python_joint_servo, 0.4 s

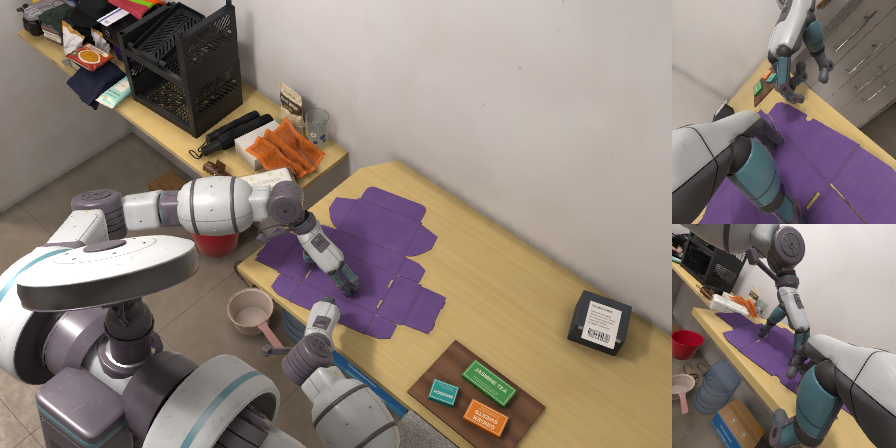R joints 34 50 -61 136 -4 -67 62, 491 -75 926, 31 9 -95, 91 27 32, 35, tips 23 20 140, 23 96 141, 8 54 93. L joints 61 37 -63 100 79 -60 -51, 635 12 921, 22 -4 -98, 12 99 -2, 114, tips 21 10 153, 29 -125 154, 6 -125 155. Torso joints 550. Base. Camera -294 -599 2486, 53 34 -77, 57 -82 3
right.servo_j([0.594, 0.872, -1.059, 2.382, -0.067, -1.174, 1.082])
right.gripper.move(0.035)
right.move_thumb(0.023, 0.020, 0.140)
right.move_index(0.023, 0.096, 0.141)
right.move_middle(0.008, 0.054, 0.093)
left.servo_j([1.071, 0.642, -1.103, 1.740, 1.380, -1.046, -0.895])
left.gripper.move(0.114)
left.move_thumb(0.021, 0.010, 0.153)
left.move_index(0.029, -0.125, 0.154)
left.move_middle(0.006, -0.125, 0.155)
torso.move(0.550)
base.move(0.000, 0.000, 0.000)

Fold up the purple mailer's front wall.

right.servo_j([0.601, 0.873, -1.054, 2.383, -0.061, -1.175, 1.080])
right.move_middle(0.008, 0.054, 0.092)
left.servo_j([1.085, 0.631, -1.127, 1.734, 1.346, -1.072, -0.883])
left.gripper.move(0.119)
left.move_thumb(0.023, 0.014, 0.152)
left.move_index(0.037, -0.128, 0.154)
left.move_middle(0.006, -0.130, 0.154)
torso.move(0.548)
